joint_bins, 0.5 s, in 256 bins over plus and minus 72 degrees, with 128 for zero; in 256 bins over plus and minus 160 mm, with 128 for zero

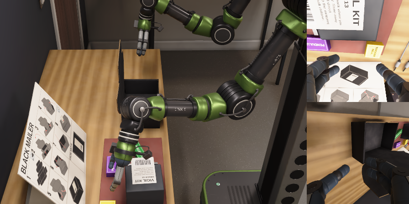R joints 9 15 103 -1 -108 -98, 572 -210 1059, 15 61 -78, -9 79 61, 30, tips 0 -24 146, 12 23 147, -12 23 147. L joints 19 25 81 -33 -77 -104, 658 464 1021, 31 0 -95, 1 100 1, 69, tips 0 43 145, 12 -42 146, -12 -42 146. Torso joints 758. Base. Camera 573 1297 1974, -3 -78 -62, -100 3 1

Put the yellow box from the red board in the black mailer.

128 128 128 128 128 128 61 128 128 128 128 128 128 128 128 128 130 135 111 127 135 130 139 128 128 128 128 128 128 128 128 128 128 128 128 128
